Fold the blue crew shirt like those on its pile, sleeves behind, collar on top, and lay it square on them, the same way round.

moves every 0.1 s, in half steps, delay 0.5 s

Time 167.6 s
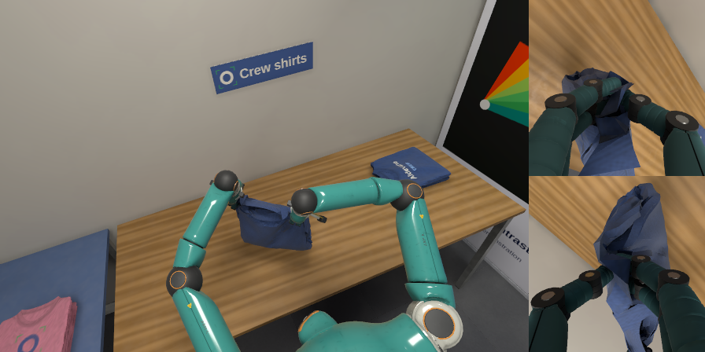C542 R510697414497585553450545426000t500489644i512504647m488506645e585659394 L455698440497585552550456575000t500507643i512496647m488493643e431674345

R487496476504520507500e477468478 L514494511504520507500
R487502476503520505500e474476483 L516502511504520507500
R486498478503518505500e472480483 L516498511505518507500
R488498482503516505500e479484486 L514500509503516505500
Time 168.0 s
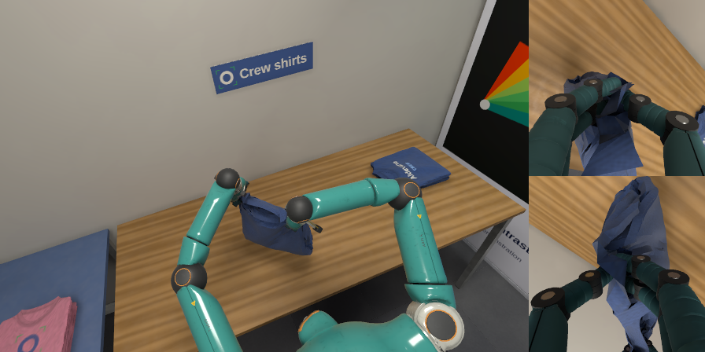C542 R509697409499584554438543434000t500489644i512504647m488505644e582656392 L458697443500584554562458566000t500507643i512496647m488493643e433674346

R491496487503512505500e487482484 L509496506503512504500
R494500491501508504500e491484487 L507498503502508502500
R497500495500504502500 L504500501500504502500
hold
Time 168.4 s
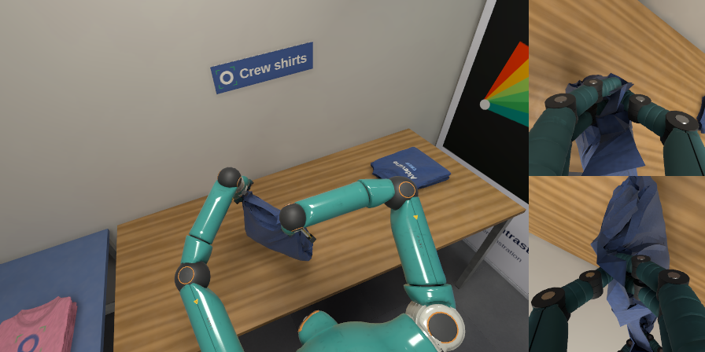C542 R506697404504583556426540445000t500489644i512504647m488505645e577650388 L461697446503583556573460555000t500507643i512496647m488493643e435675348

hold
hold
hold
hold
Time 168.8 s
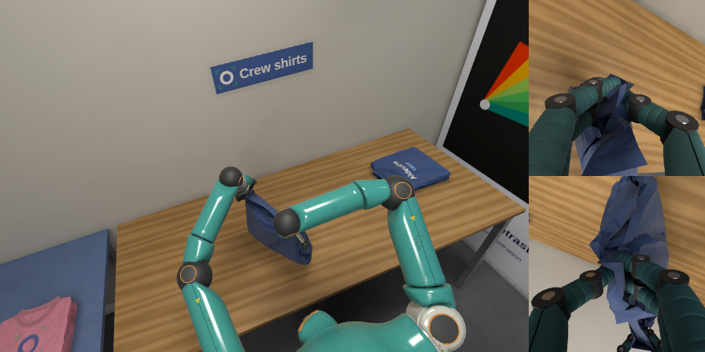C542 R504697401506582557420538454000t500489644i512504647m488505644e573647385 L463696447506582557579461547000t500507643i512496647m488493643e436675348

hold
hold
hold
B501499500
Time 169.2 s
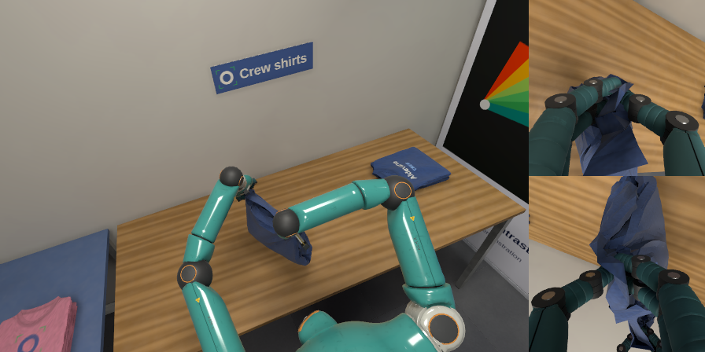C542 R504697401506582557420538454000t500490644i512504647m488505644e573647385 L463697447506582557580462547000t500507643i512496647m488493643e436675348

B502496499
B503494498
B504492498
B506490497
B507488497
